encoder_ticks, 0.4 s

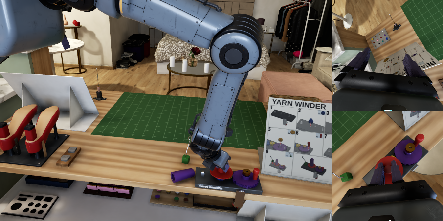R joints 34 72 -107 91 22 -32 -77, 357 -524 71, 60 -22 -77, -34 -94 1, 23. L joints 14 22 -9 121 20 -104 144, 533 335 411, 51 24 -83, -34 -83 -45, 94. Torso joints 628. Base. Camera -446 -650 661, 83 36 -43, 41 -91 2
2432,2868,829,3081,2304,1689,1175,23,2210,2301,1941,3426,2279,869,3689,94,628,0,0,2048

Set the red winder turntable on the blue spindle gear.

2421,2846,861,3090,2256,1592,1273,0,2209,2301,1941,3426,2279,869,3689,94,628,0,0,2048
